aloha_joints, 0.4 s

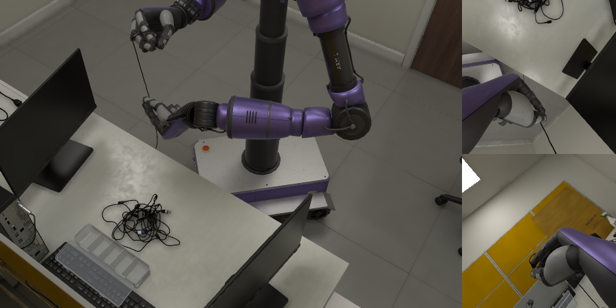R joints -1 14 -50 114 -17 2 104, 473 204 1254, 1 100 7, 96 -3 28, 1, tips 27 66 217, 41 94 220, 11 93 218, -18 74 98, -39 73 89. L joints -23 25 -7 117 58 -49 121, 529 204 974, 53 -85 -1, -7 -5 100, 0, tips 26 -72 219, 31 -93 220, 11 -79 110, -18 -75 98, -39 -74 89. Torso joints 766. Camera 471 1529 2286, -12 -62 -78, -98 17 2
[-0.396, 0.429, -0.131, 2.034, 1.018, -0.863, 2.118, 0.00, 0.026, -0.072, 0.219, 0.031, -0.093, 0.220, 0.011, -0.079, 0.110, -0.018, -0.075, 0.098, -0.039, -0.074, 0.089, -0.018, 0.247, -0.871, 1.982, -0.297, 0.030, 1.813, 0.01, 0.027, 0.066, 0.217, 0.041, 0.094, 0.220, 0.011, 0.093, 0.218, -0.018, 0.074, 0.098, -0.039, 0.073, 0.089, 0.766]

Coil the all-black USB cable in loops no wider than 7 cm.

[-0.396, 0.429, -0.131, 2.034, 1.018, -0.862, 2.115, 0.00, 0.029, -0.104, 0.207, 0.034, -0.067, 0.209, 0.011, -0.078, 0.110, -0.018, -0.075, 0.098, -0.037, -0.073, 0.089, -0.023, 0.236, -0.858, 1.962, -0.317, 0.080, 1.783, 0.00, 0.029, 0.093, 0.208, 0.039, 0.080, 0.215, 0.010, 0.084, 0.213, -0.018, 0.075, 0.098, -0.038, 0.073, 0.089, 0.766]
